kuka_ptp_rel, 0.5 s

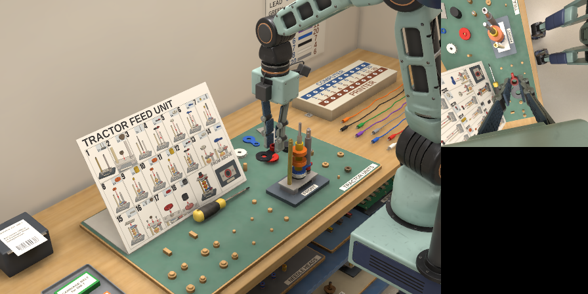R joints -72 11 -70 120 13 57 85, 396 53 1033, 0 1 -100, -100 0 0, 20. Torso joints 353. Base. Camera -379 981 1748, 62 -60 -52, -71 -70 -4

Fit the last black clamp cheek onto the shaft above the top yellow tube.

PTP_REL {A1 20.77, A2 2.44, A3 0.72, A4 -6.23, A5 1.84, A6 5.33, A7 -19.73}
GRIP(0.0)
